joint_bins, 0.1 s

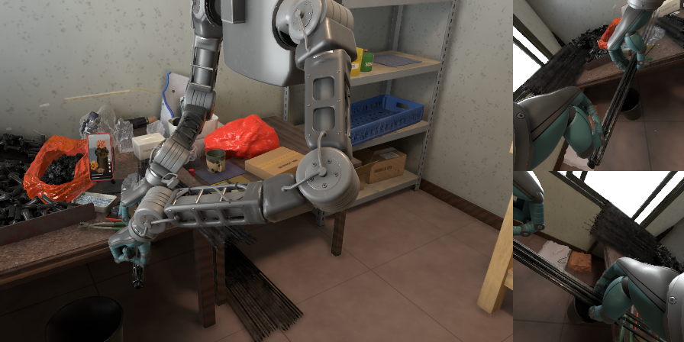R joints 1 17 -53 102 -25 -81 77, 379 -58 736, 0 -1 -100, 94 -34 1, 25, tips 14 24 124, 21 64 126, 4 64 125, -12 65 122. L joints 24 42 -59 96 55 -40 -17, 443 119 747, -2 -1 -100, -53 85 0, 0, tips 17 -39 106, 19 -50 108, 6 -45 63, -10 -43 56. Torso joints 406. Base. Camera 616 952 1410, -46 -76 -46, -86 52 1

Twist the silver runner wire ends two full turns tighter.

128 128 128 128 128 128 128 25 128 128 128 128 128 128 128 128 128 128 128 128 112 121 141 136 87 118 172 1 128 128 128 128 128 128 128 128 128 128 128 128 128 128 128 128
